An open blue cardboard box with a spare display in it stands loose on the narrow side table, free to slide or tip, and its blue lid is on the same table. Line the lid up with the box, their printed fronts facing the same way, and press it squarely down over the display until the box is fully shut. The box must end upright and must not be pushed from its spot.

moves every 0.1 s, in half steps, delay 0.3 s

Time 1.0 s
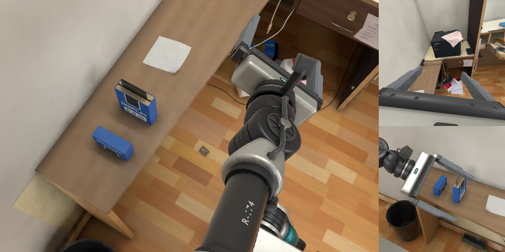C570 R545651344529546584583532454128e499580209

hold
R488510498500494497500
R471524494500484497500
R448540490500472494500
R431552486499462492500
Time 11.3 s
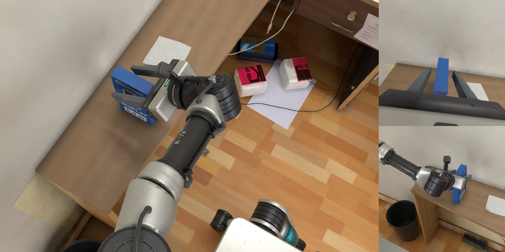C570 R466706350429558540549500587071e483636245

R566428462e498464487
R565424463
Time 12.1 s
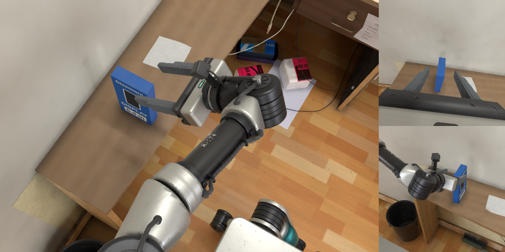C570 R483687341430558541550499587079e483626242

hold
hold
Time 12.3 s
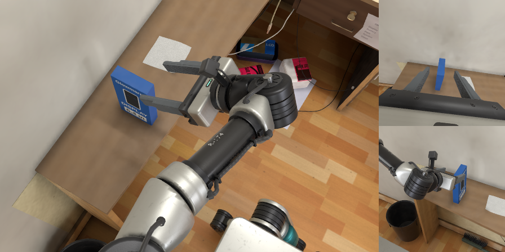C570 R485684339429558541550499587079e483624242

hold
hold
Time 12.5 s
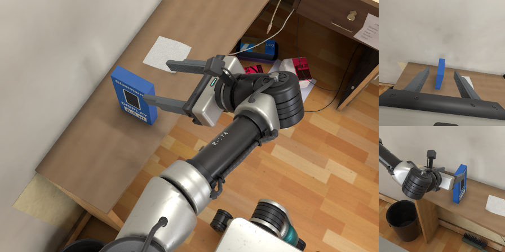C570 R487681338429558540549500587079e483622242

hold
hold
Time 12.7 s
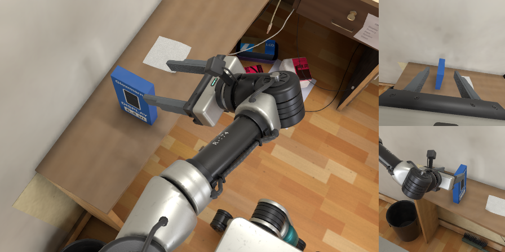C570 R487681338429558540549500587079e483622242

hold
hold
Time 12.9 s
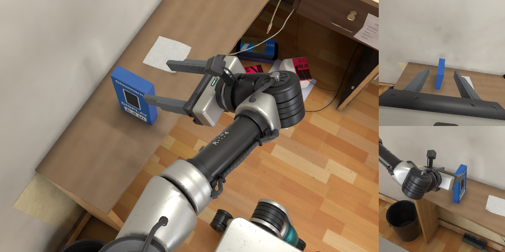C570 R487681338429558540549500587079e483622242

hold
hold
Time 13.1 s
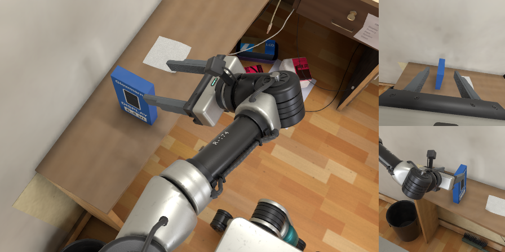C570 R487681338429558540549500587079e483622242

hold
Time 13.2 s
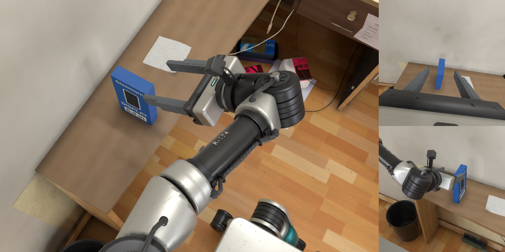C570 R487681338429558540549500587079e483622242

hold
hold
hold
hold
R500498500
done
